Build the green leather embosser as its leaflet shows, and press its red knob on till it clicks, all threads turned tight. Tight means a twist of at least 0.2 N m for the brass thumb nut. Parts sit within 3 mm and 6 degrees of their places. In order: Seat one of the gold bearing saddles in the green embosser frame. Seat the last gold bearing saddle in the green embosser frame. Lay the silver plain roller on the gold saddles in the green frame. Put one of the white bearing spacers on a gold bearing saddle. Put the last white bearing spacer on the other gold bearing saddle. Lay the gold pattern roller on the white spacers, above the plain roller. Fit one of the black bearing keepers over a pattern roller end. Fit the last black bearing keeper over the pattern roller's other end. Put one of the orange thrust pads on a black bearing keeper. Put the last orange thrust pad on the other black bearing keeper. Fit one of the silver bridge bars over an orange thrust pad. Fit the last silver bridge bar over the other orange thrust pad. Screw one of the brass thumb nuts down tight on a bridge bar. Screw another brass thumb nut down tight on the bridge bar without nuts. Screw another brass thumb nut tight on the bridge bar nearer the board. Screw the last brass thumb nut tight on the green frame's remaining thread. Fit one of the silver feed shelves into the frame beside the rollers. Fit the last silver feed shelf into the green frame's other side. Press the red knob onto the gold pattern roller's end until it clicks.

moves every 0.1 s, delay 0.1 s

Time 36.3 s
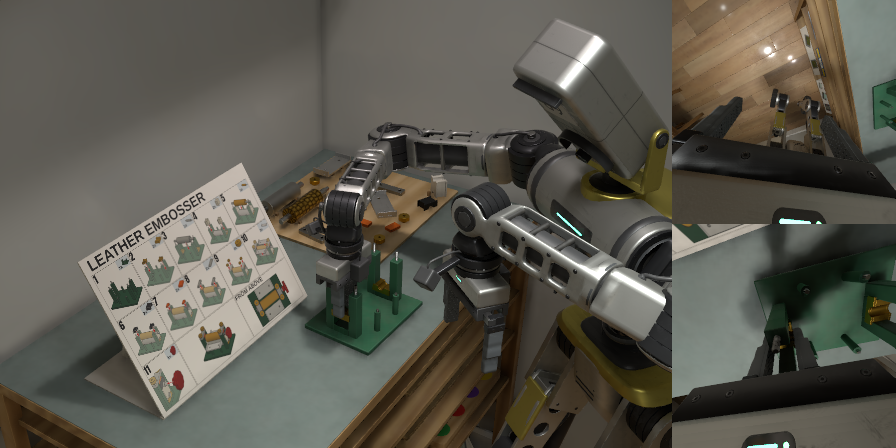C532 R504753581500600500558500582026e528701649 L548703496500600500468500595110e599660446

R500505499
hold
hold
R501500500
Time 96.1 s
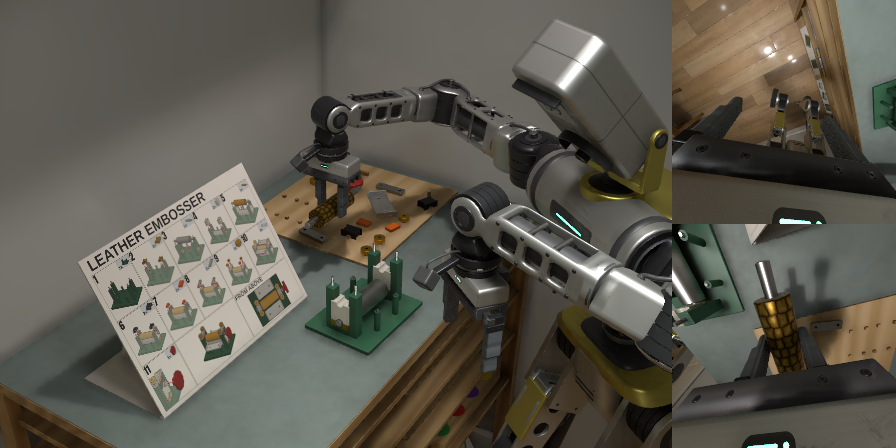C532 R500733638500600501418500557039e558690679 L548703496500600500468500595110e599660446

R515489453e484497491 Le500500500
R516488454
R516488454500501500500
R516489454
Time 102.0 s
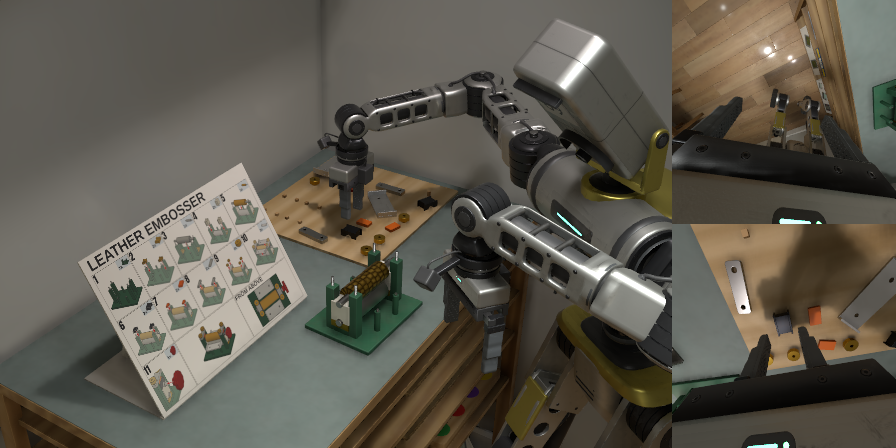C532 R509751670500600500554500584039e579687686 L548703496500600500468500595110e599660446

hold
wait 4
R500511499500501500500
R499522499
R499522500
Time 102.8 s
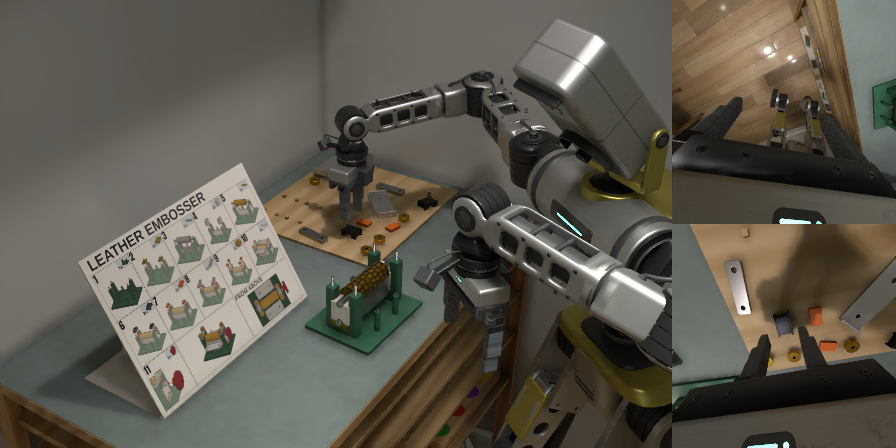C532 R509754669500600500554500584039e578687686 L548703496500600500468500595110e599660446

R500516500
R501510500
R500506500
R500503500
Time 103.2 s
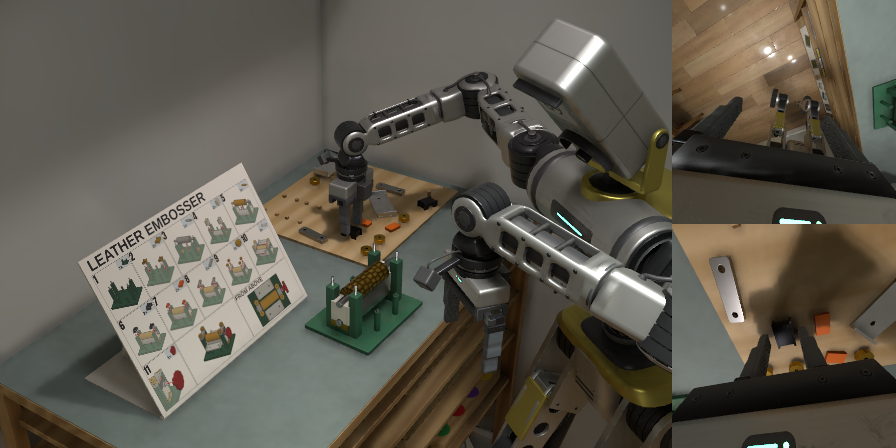C532 R509760670500600500554500584039e577687686 L548703496500600500468500595110e599660446

R500501500500500500460
hold
R500500500
hold
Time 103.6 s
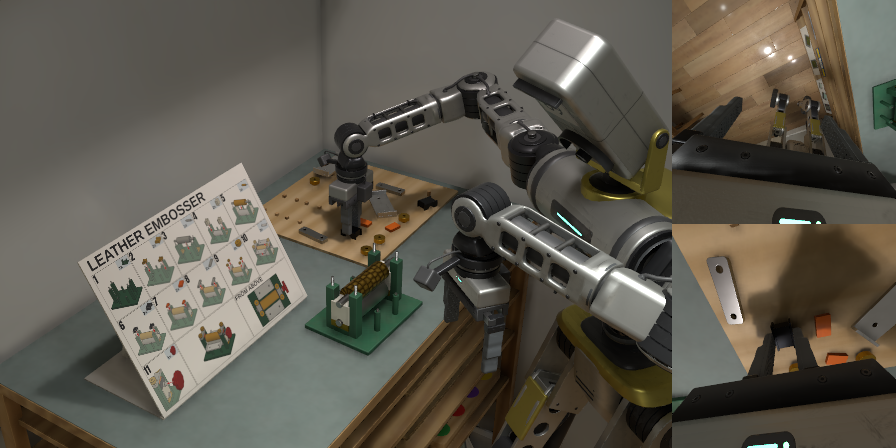C532 R509761670500600500554500584026e577687686 L548703496500600500468500595110e599660446

R500499499
R501491498
R501482494
R505474480
R509470464500501500500
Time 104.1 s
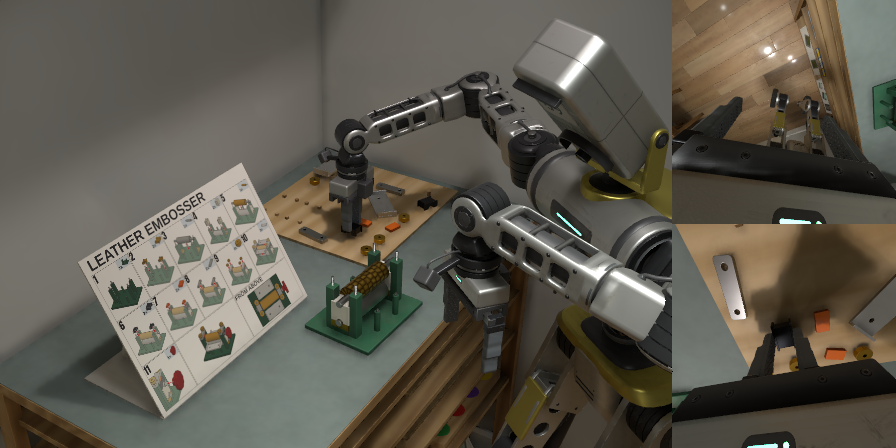C532 R509756667500600500554500584026e578687686 L548703496500600500468500595110e599660446

R512469453500502500500
R513470448
R514470447
R514470446500501500500
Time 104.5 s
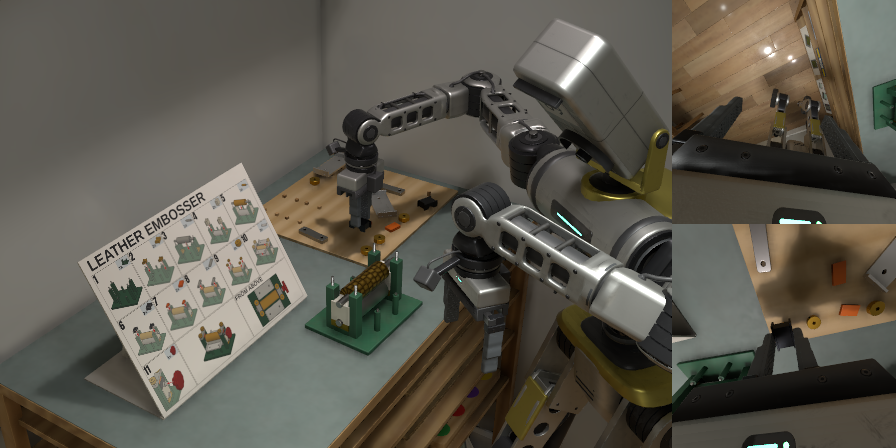C532 R515742647500600500556500583026e575687685 L548703496500600500468500595110e599660446

R513471445500502500500
R513473446499502499500
R513477448499501499500
R512484452
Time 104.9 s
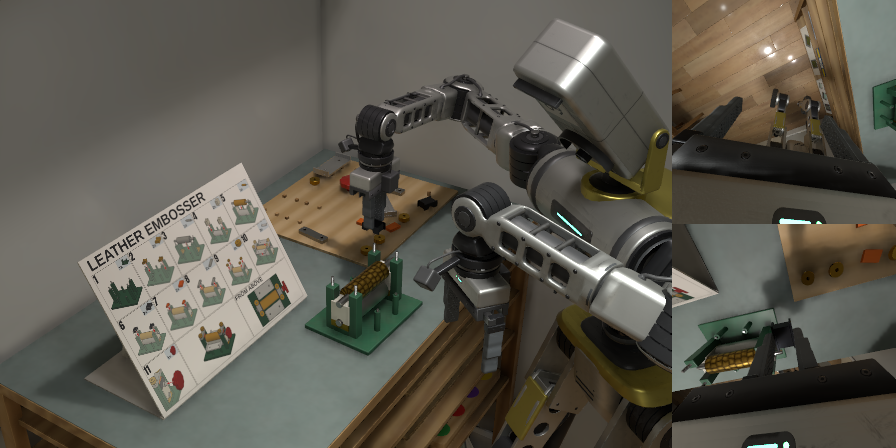C532 R521730623500600500558500582026e560688680 L548703496500600500468500595110e599660446

R509496465e472498485 Le500500500
R505506479
R502509491
R501507498
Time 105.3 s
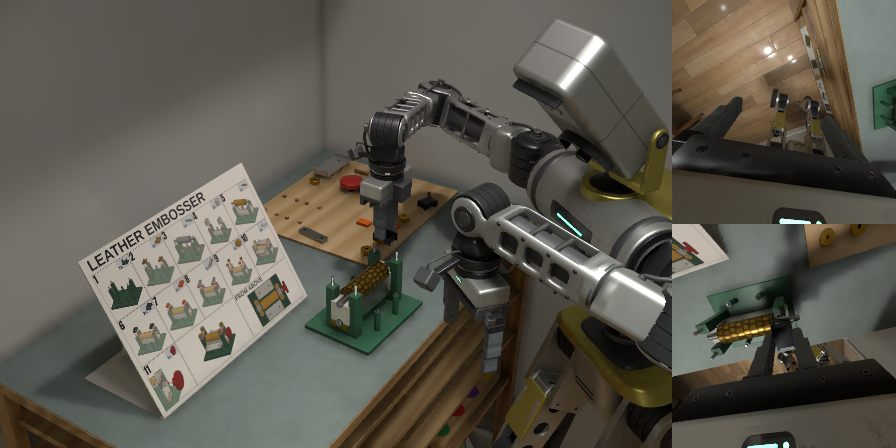C532 R524729610500600500558500582026e552688675 L548703496500600500468500595110e599660446

R500504500
hold
R500500500
hold
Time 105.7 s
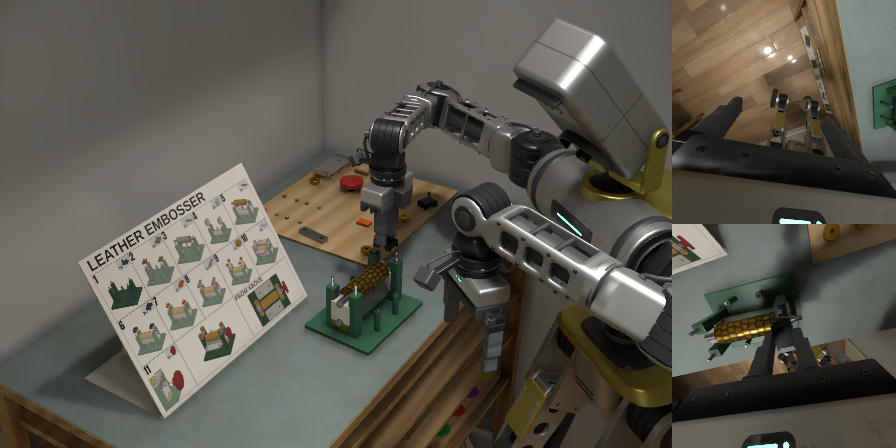C532 R525731610500600500558500582026e552689676 L548703496500600500468500595110e599660446

hold
R500506500
R500513500
R500514500
R500512501
